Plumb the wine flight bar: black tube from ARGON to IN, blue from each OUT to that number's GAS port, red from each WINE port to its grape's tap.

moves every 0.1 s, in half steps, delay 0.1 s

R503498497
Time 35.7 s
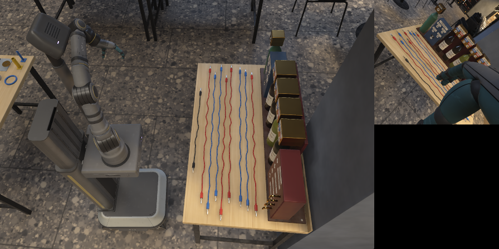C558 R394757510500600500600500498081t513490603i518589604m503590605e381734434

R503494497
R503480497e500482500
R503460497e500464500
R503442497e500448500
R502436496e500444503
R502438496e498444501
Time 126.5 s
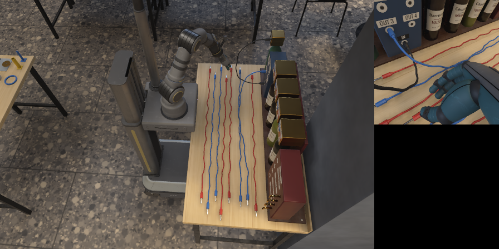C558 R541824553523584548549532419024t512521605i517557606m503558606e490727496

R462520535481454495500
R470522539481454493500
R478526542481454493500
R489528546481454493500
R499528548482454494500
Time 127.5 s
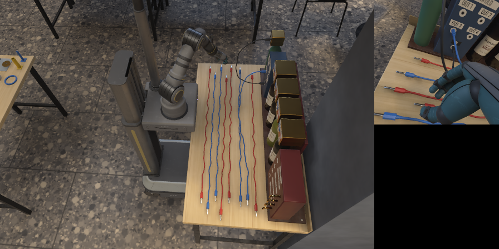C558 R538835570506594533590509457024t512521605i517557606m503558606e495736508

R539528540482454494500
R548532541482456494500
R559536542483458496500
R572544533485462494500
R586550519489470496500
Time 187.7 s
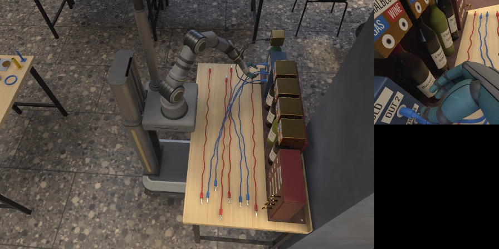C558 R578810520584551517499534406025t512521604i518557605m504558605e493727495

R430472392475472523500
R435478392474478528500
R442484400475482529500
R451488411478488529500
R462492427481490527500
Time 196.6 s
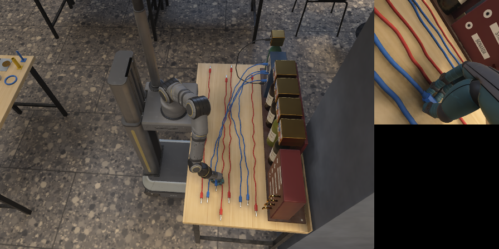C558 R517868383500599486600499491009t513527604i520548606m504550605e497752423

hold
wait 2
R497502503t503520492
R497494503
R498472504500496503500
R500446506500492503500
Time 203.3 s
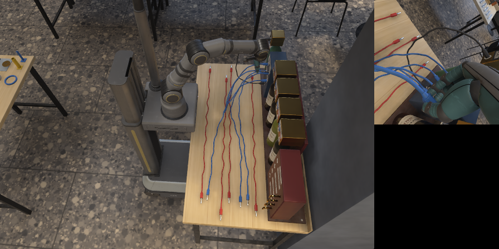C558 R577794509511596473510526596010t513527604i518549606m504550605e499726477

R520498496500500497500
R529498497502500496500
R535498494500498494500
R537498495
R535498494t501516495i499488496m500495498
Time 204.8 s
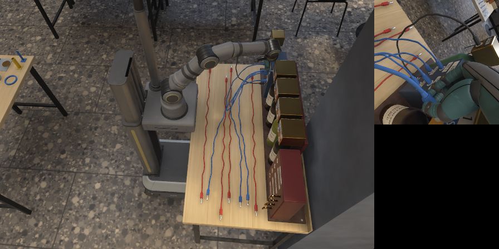C558 R591794508513595473510526596009t514527604i520549606m503549605e509734477

hold
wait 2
R499500498t500510497i498493497m500497499
Rt500499500i500501500m500501500
R497500500
Rt500499500i500501500m500502500
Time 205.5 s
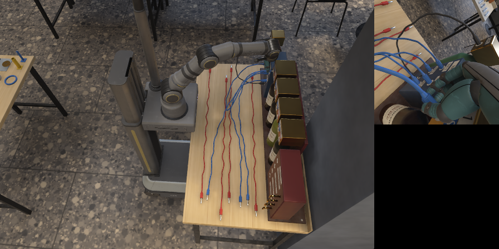C558 R591794508513595473511526596013t514525604i521550606m503550605e509734477

R496498498500498497500t500498500i500502500m500502500
R496498498499498493500t500497500i500503500m500503500
R493498498498496486500t500495500i499507499m500504500
R493500498496494477500t499498500i498506499m500504500
R490502498497492469500i498503499
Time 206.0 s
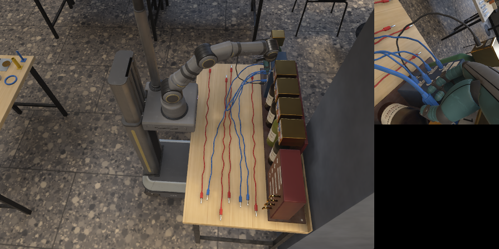C558 R590794508522594473510526596023t513521604i519557605m503555605e506731477

R487502498496490461500
R486502499495488457500t500501500i499500500
R484502500494488455500
R484502500494488455500
R486502499495488454500
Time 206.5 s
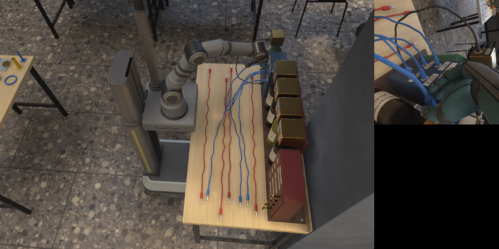C558 R588794508547584472510526596022t513522604i518557605m503556605e494724475

R486504499495488454500
R486504499497488456500
R487504498495488457500
R487506498495490457500
R490508495495492463500
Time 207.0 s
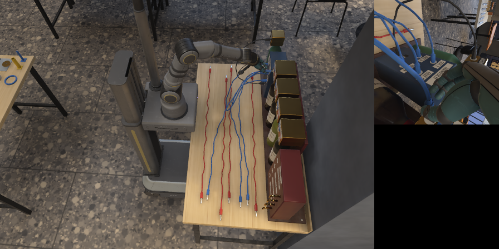C558 R586794509573564476510525596022t513522604i518557605m503556605e486720472

R491510492494494471500
R492502494495494475500
R495496497497494481500
R497490500500496484500
hold
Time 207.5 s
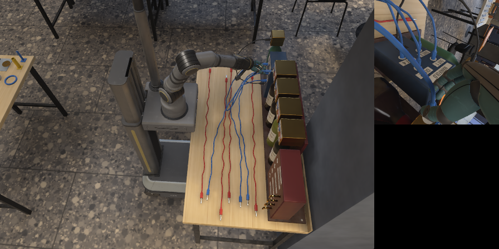C558 R585795508584550477511526596022t513522604i518557605m503556605e489723457

R501496502500498494500
hold
Rt500504500i500496500m500496500
Rt500505500
Ri500496500m500496500
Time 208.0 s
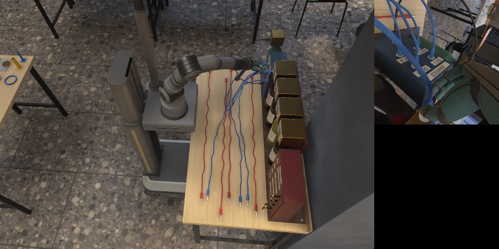C558 R585795508585548478511526596017t513525604i518554605m503553605e489724454

Rt500504500i500496500m500496500
Rt500504500i500496500m500496500
Rt500504500i500495500m500496500
Rt500504500i500495500m500496500
Rt500504500i500495500m500496500
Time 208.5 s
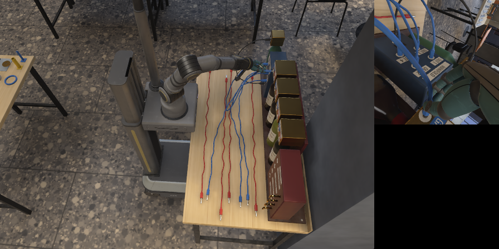C558 R585795508585548478511526596005t513530605i518547605m503548605e489724454

Rt500499500i500495500m500501500
Rt500504498m500498499
Rt502520492i499488494m500493497
Rt503530486i498482490m501490496
hold
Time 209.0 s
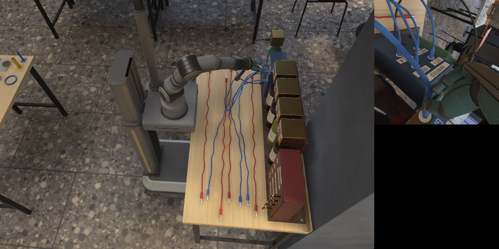C558 R585795508585548478511526596002t513532604i518545605m504548606e489724454

R505500496t503528486i498482491m501489495
R510500497t503528485
R519500495t504530483i498480489m500487493e506500513
R526500494t505533481i498477487m500486493e510500518
R532500491t505536478i498475485m501485492
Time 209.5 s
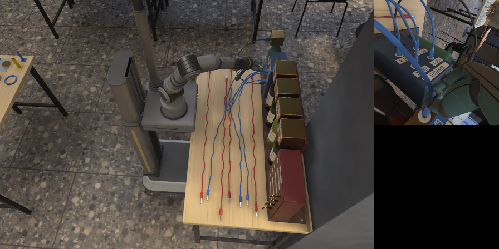C558 R586795509585549478510525596001t513533604i518546605m502547606e490724455

R535502492
R538502492
R539502491
hold
R533502490
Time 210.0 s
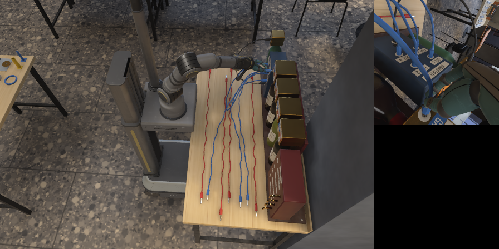C558 R586794509585549479510526596000t515533604i519546605m501545604e491724457

R528504492
R520504493
R513504494
R509504495
R509504495
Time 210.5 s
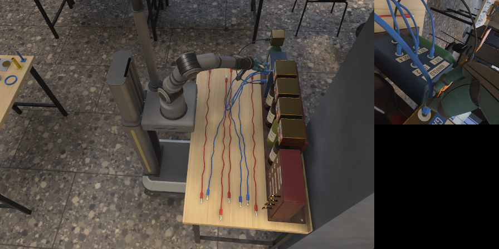C558 R586794508585548478510526596000t515534604i519546606m501545605e490724456

hold
hold
hold
R509502495
R507502496t502528484i497479489m503491495
Rt500509495i498494496m503500498
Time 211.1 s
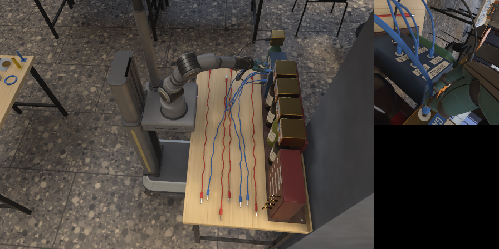C558 R586794508585548478511526596000t515534604i519547606m501545605e489723456

Rt498492500i500507499m502508500
R506504498t498488501i500509500m501511501
R502502499t498486502i500510501m500510501
R496502501t498489501i499506500m501505500
R493500501t500497500i499501500
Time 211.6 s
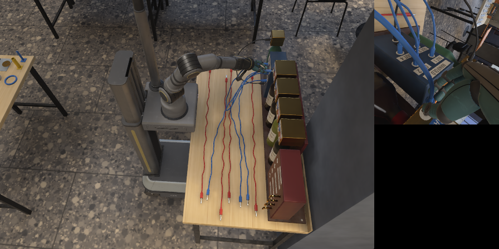C558 R587795508585548478511526596022t513522604i519557606m502557605e490723456

R493500501t500501500
R494500500
hold
R499500498
hold
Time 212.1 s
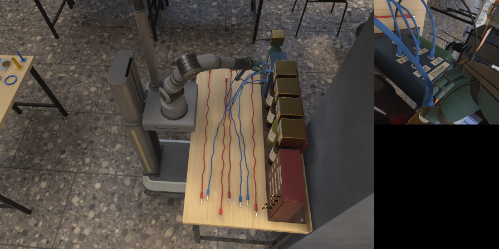C558 R585795508585548478511526596023t512522605i518556605m503557605e489723456

Rt500503500i500497500m500498500
Rt500505500i500495500m500496500
Rt500505500i500495500
Rt500505500i500495500m500496500
Rt500505500i500495500m500496500
Rt500505500i500495500m500496500
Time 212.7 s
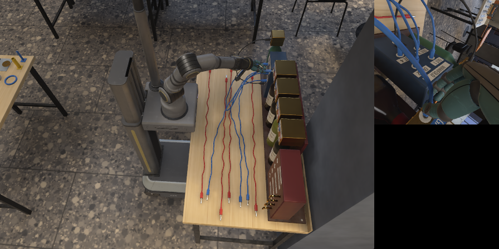C558 R585795508585548478511526596009t513529605i518549606m503551605e489723456

Rt500505500i500494500m500496500
Rt500501500i500494500m500496500
Ri500495499m500496500
Rt500500499i500499499m500495500
Rt500503499i500498499m501500500
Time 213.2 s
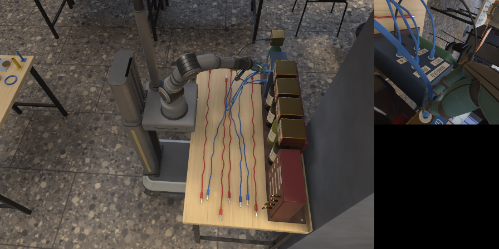C558 R585795509585548478511526596005t512528605i518545606m503546606e489723456

Rt502518494i499488496m500496498
Rt503529487i498481491m500492495
Rt504530486i497480490m500491495
Rt504530485i497481490
R506500498t504530485i497480490
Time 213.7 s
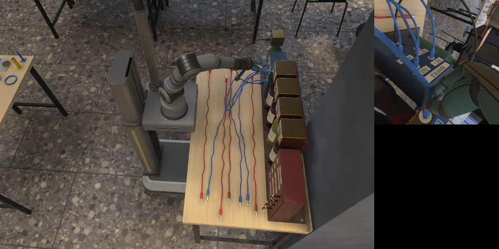C558 R585795508585548478511526596002t513531605i518543606m503547605e489723456

R509500498m501490495
R516500497t504533482i497478488m501489494
R523500493t505536479i496476486m502488494
R530500493t506539476i496474484m502487493
R535500492
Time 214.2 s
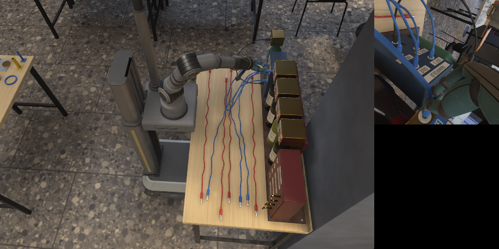C558 R586795509585548478510526596002t513531605i519542606m506547606e490724456

R535502492
R536502490
hold
hold
R512500495
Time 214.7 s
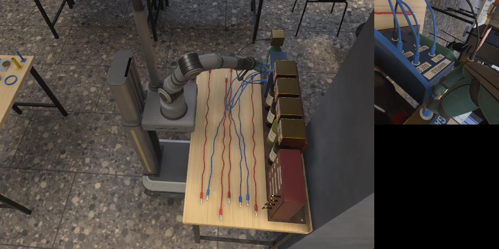C558 R589795508585549478510525596001t513531604i519542605m508548606e492724457

R505500496
R497500497
R493500498
R492500499
hold
